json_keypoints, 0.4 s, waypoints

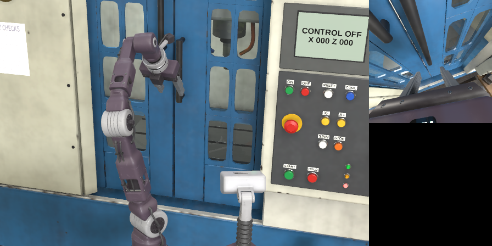R 303 210 1418, 52 38 -77, 60 -80 1, 58. Camera -575 -1358 2116, 46 78 -41, 86 -51 1
{"arm": {"points": [241.1, 164.7, 1510.2, 279.7, 241.3, 1417.7, 326.3, 178.7, 1418.1]}}

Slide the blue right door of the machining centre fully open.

{"arm": {"points": [280.4, 193.6, 1511.8, 318.6, 271.4, 1420.2, 365.7, 209.3, 1420.2]}}
